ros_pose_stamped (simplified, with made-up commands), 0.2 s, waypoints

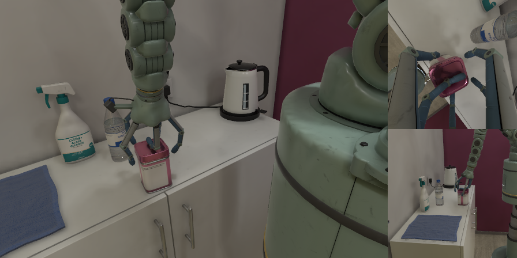R 484 105 106, 33 -7 -94, 8 -99 10, 108, tips 0 -60 191, 56 -18 191, 34 47 192, -36 49 192, 24 8 165. Camera -50 360 470, 71 -54 -46, -62 -78 -5
pose: {position: {x: 0.4842, y: 0.1052, z: 0.1060}, orientation: {x: 0.984, y: 0.046, z: 0.167, w: 0.044}}
gripper: {position: 0.1076}
thumb: {thumb_x: 0.0000, thumb_y: -0.0603, thumb_z: 0.1915}
index: {index_x: 0.0560, index_y: -0.0182, index_z: 0.1915}
middle: {middle_x: 0.0345, middle_y: 0.0475, middle_z: 0.1915}
ring: {ring_x: -0.0359, ring_y: 0.0494, ring_z: 0.1920}
little: {little_x: 0.0236, little_y: 0.0077, little_z: 0.1652}

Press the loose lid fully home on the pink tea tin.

pose: {position: {x: 0.4848, y: 0.1042, z: 0.0965}, orientation: {x: 0.984, y: 0.046, z: 0.167, w: 0.045}}
gripper: {position: 0.1075}
thumb: {thumb_x: 0.0000, thumb_y: -0.0612, thumb_z: 0.1914}
index: {index_x: 0.0563, index_y: -0.0180, index_z: 0.1915}
middle: {middle_x: 0.0344, middle_y: 0.0479, middle_z: 0.1915}
ring: {ring_x: -0.0364, ring_y: 0.0494, ring_z: 0.1920}
little: {little_x: 0.0095, little_y: 0.0031, little_z: 0.1754}
